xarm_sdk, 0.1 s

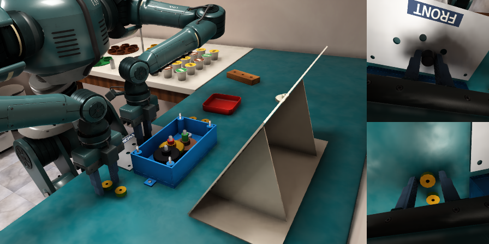R 318 -185 16, -1 1 -100, 1 100 1, 40. L 281 4 23, 0 0 -100, 1 100 0, 25. Base. Camera 806 -548 487, -50 72 -49, 84 54 -7
right.set_servo_cartesian([318.2, -185.5, 15.8, 179.7, -0.6, 179.5])
right.set_gripper_position(313)
left.set_servo_cartesian([281.0, 4.3, 22.7, -179.9, 0.1, 179.6])
left.set_gripper_position(190)
base.move(0.0, 0.0, 0.0)

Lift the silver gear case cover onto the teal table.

right.set_servo_cartesian([318.1, -185.5, 15.7, 179.7, -0.7, 179.5])
left.set_servo_cartesian([281.0, 4.4, 21.8, -179.9, 0.1, 179.6])
left.set_gripper_position(280)
base.move(-0.2, 0.0, 0.0)
